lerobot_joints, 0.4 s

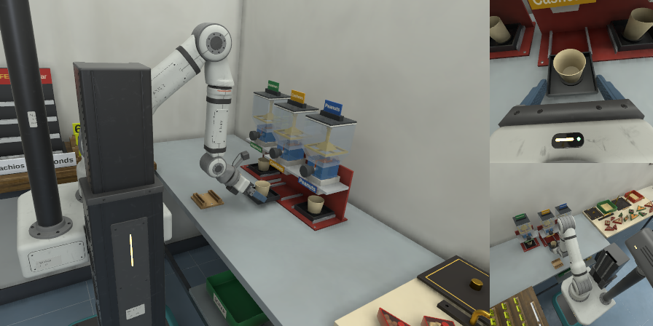R joints 99 43 140 -8 -55 0, 9 -493 32, 0 -79 -62, -100 1 0, 97. Torso joints 454. Base. Camera -864 141 585, 77 -51 -38, -53 -85 7
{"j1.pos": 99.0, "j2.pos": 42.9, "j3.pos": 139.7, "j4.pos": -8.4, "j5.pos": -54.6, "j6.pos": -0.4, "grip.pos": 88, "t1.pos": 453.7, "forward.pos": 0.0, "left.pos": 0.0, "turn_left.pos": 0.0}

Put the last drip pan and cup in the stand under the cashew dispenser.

{"j1.pos": 97.6, "j2.pos": 44.0, "j3.pos": 131.1, "j4.pos": -7.8, "j5.pos": -47.2, "j6.pos": 1.0, "grip.pos": 79, "t1.pos": 453.7, "forward.pos": 0.0, "left.pos": 0.0, "turn_left.pos": 0.0}
